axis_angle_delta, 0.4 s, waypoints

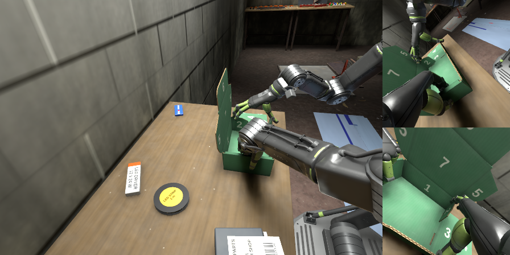R 475 -117 867, 5 2 -100, 100 8 5, 96, tips 15 -34 109, 21 123 113, 4 132 109, -13 120 113, -28 116 94. L 466 106 844, 4 0 -100, -5 100 0, 11, tips 15 -34 124, 23 -59 124, 7 -60 125, -10 -42 54, -22 -41 53. Base. Camera 472 654 1356, 28 -78 -56, -95 -30 -6

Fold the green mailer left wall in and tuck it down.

right position: -0.1 0.0 -0.4; rotation: -0.09 0.99 0.11 1.3; thumb: 0.0 0.1 0.0; index: 0.0 -0.1 0.0; middle: 0.0 -0.7 0.3; ring: 0.0 0.0 0.0; little: 0.0 0.1 -0.1
left position: -0.5 0.4 -2.2; rotation: 0.20 0.98 0.00 1.9; gripper: 0.0; thumb: 0.0 -0.7 -0.2; index: 0.0 0.0 0.0; middle: 0.0 0.1 0.0; ring: 0.0 0.1 0.5; little: 0.1 0.0 0.0
base: 0.0 0.0 0.0
